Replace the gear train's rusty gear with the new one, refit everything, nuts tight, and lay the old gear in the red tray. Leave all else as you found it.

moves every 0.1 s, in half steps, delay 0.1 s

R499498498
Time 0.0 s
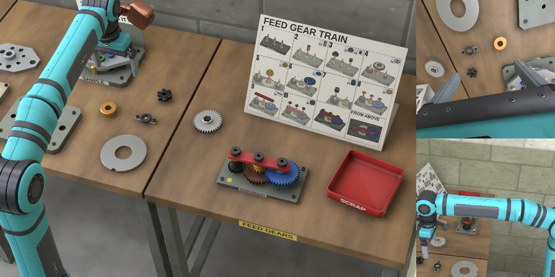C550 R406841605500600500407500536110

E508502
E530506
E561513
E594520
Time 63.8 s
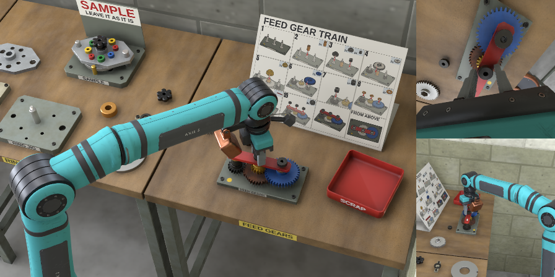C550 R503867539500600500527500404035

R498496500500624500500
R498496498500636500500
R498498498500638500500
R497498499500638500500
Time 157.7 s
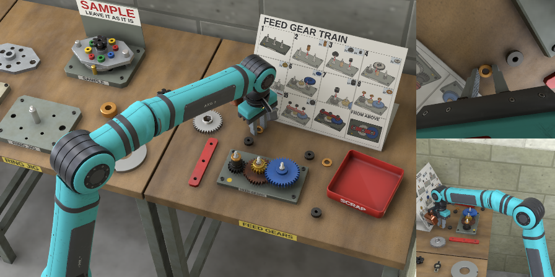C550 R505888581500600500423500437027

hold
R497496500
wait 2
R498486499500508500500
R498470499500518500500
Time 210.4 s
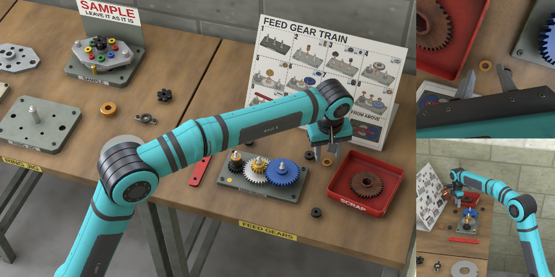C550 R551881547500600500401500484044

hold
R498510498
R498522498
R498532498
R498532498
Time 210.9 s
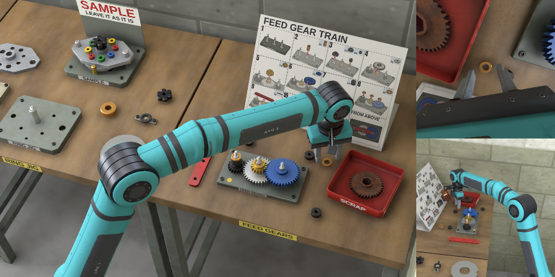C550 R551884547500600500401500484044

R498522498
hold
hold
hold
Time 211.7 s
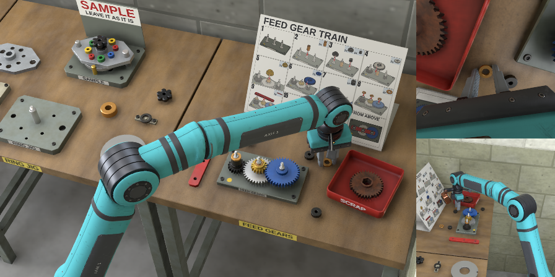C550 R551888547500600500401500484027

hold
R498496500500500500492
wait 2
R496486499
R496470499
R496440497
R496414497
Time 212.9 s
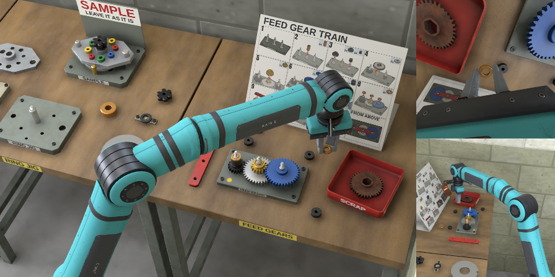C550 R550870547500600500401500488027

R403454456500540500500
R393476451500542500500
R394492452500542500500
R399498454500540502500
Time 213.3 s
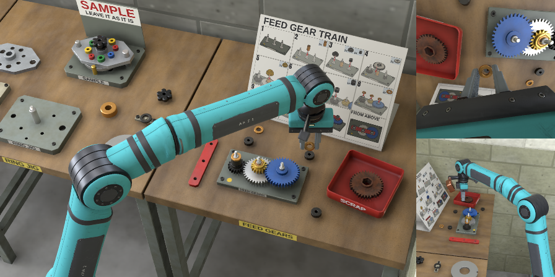C550 R535861540500600500401500510027

R419506463500534502500
R440516473500528500500
R466530485500518500500
R483540493
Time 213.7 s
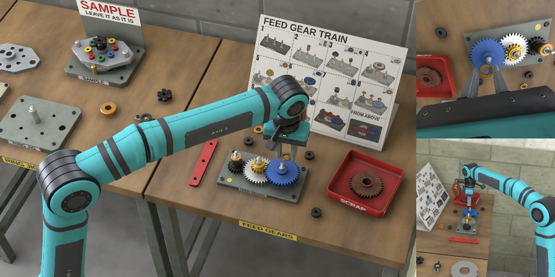C550 R521862533500600500405500532027

R493536498
R497526499
R497512499
hold
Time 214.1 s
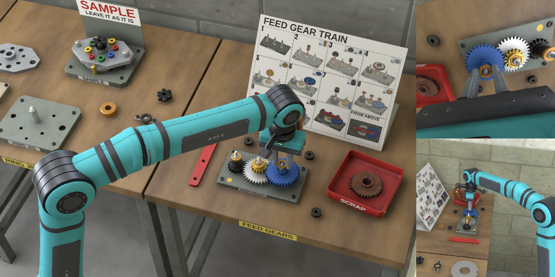C550 R519869533500600500406500535027

hold
R497496499
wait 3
R497498499
R497502499
R497504499
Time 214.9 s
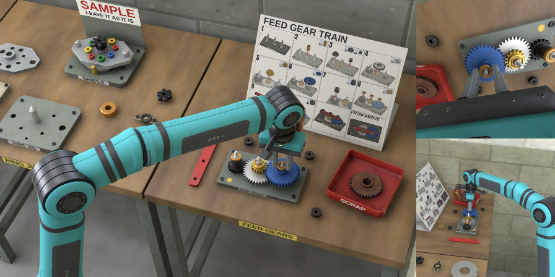C550 R519870533500600500406500535027

R497506499
R497506499
R497506499
R497506499
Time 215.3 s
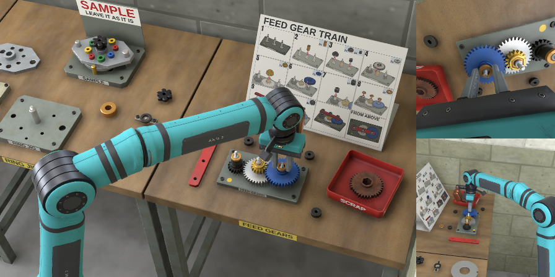C550 R519871533500600500406500535027

hold
hold
hold
R497498499500500500517
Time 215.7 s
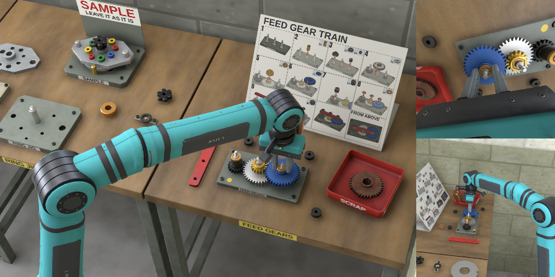C550 R519872533500600500406500535027

hold
hold
R497496499
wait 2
R497490499
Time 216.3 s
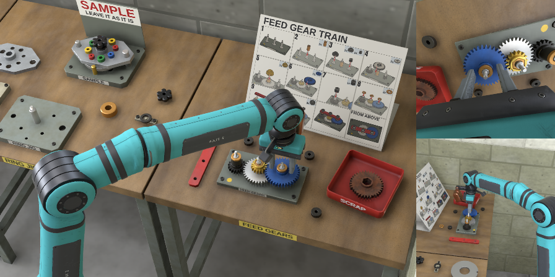C550 R519872533500600500406500535044

R497482499
R497464499
R498452501500498500500
R493448515500490500500
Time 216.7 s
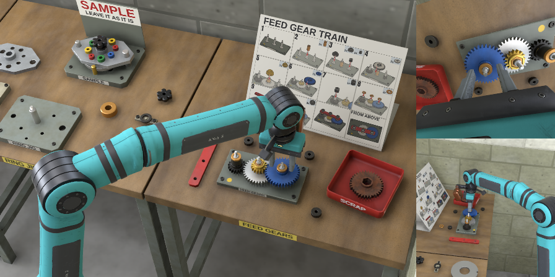C550 R519869533500600500406500535044

R486454537500478500500
R478468569500464500500
R469484596500452500500
R465494616500446500500
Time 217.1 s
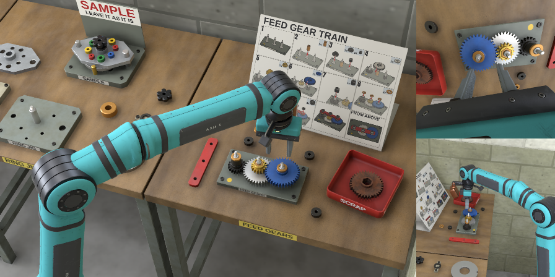C550 R517862540500600500402500521044

R463498624500444500500
R461498628502444500500
R460502626502444500500
R462524619502444500500
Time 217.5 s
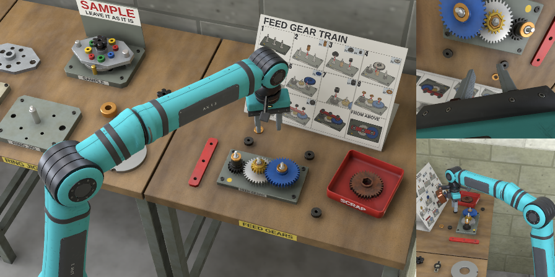C550 R510862562500600500401500487044

R468550606500444500500
R476576576500444500500
R484588545502444501500
R492578518502452501500
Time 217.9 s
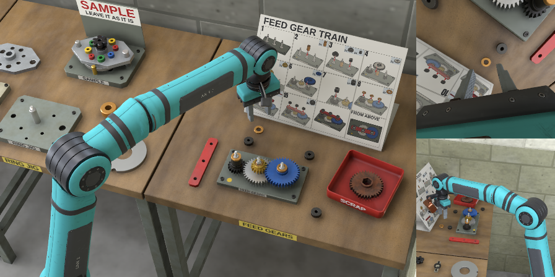C550 R506871579500600499411500455044

R495554504502462501500
R497528501500478500500
hold
hold
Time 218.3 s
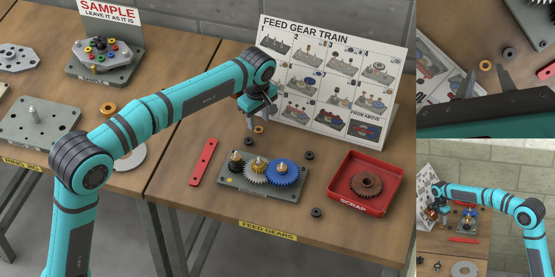C550 R505881581500600500422500437044

hold
R498512499
R498524499
R498534499
R498532499
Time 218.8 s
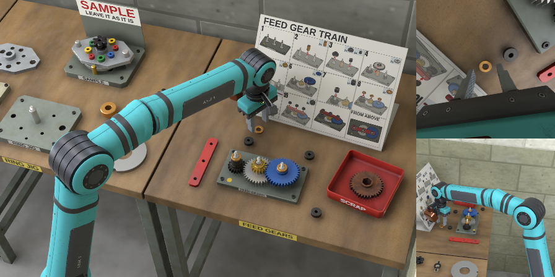C550 R505883581500600500423500437044

R498522499
hold
hold
hold
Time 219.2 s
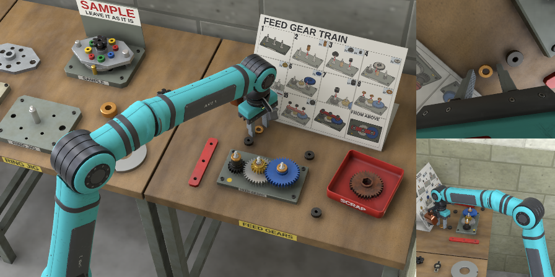C550 R505888581500600500423500437044

R497496497501500498478
hold
hold
hold
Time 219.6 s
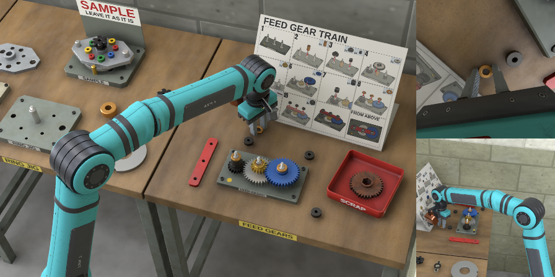C550 R505888581500600500423500437027

hold
R497498500500500500492
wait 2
R498484499500510500500
R498468499500522500500
R498436499500536500500
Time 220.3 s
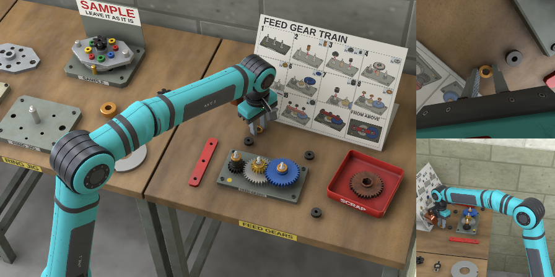C550 R505887581500600500421500439027

R498410496500546500500
R496390483500554500500
R497384464500556500500
R496402430500556500500
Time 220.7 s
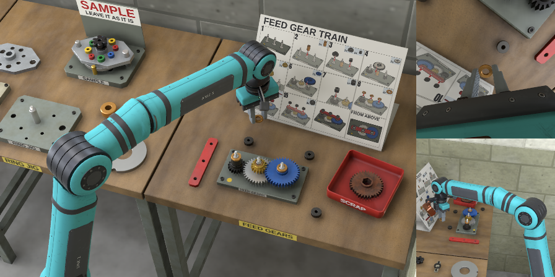C550 R505872579500600500407500464027

R494430401500556500500
R492462376500556500500
R493482369500556500500
R492494369498556500500
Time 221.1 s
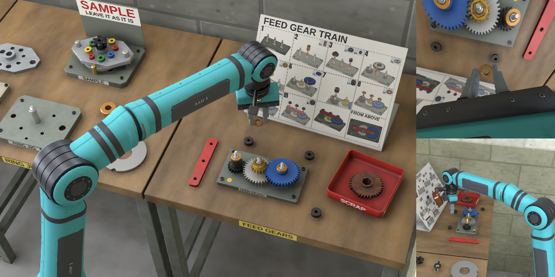C550 R505861562500600501400500497027

R493500376498554500500
R494508398498548498500
R494516424500538498500
R497530457499524498500
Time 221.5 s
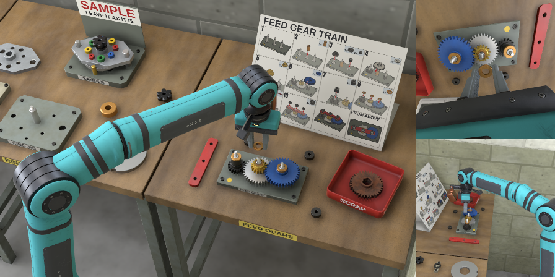C550 R504862542500600500404500528027

R496538480
R498536494
R497528499
hold
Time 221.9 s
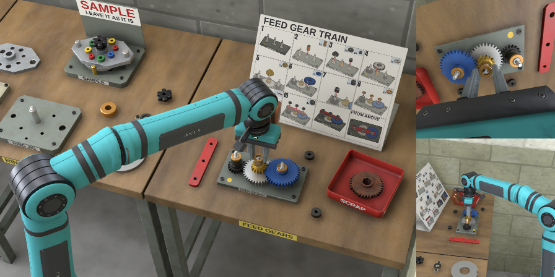C550 R504868538500600500406500535027

R497504499
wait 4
R497498499
R497500499
R497504499
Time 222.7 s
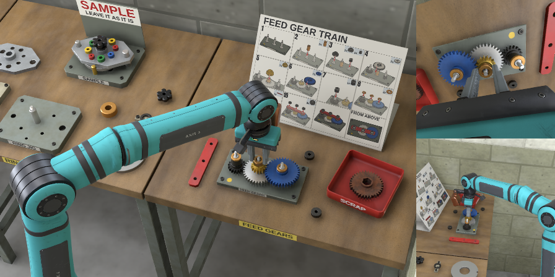C550 R504869538500600500406500535027

R497506499
R497506499
R497506499
R497506499
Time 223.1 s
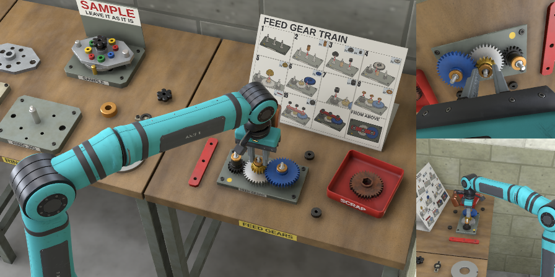C550 R504871538500600500406500535027

R497504499
R497502499
hold
hold
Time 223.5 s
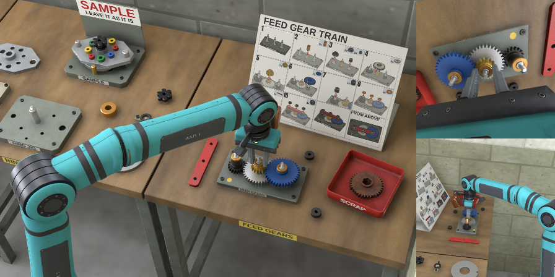C550 R503872538500600500406500535027

R497498499500500500517
hold
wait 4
R497490499
R497482499
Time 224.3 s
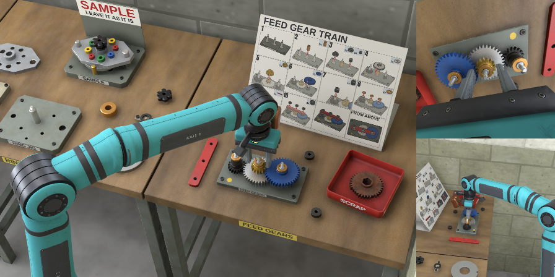C550 R503872538500600500406500535044

R497466499
R494452500
R479448506
R458454514
